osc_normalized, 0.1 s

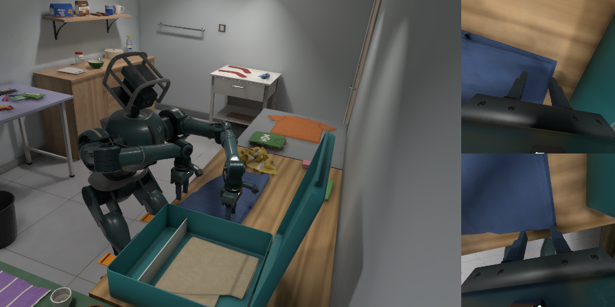R 368 -38 863, 0 1 -100, 30 -96 -1, 46. L 580 20 838, 1 0 -100, 30 -95 0, 44. Base. Camera 1190 -875 1646, -52 73 -45, 78 61 9

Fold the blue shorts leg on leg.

[0.006, -0.002, -0.025, 0.000, 0.000, 0.000, 0.16, -0.001, -0.002, -0.014, 0.000, 0.000, 0.000, 0.19, 0.000, 0.000, 0.000]
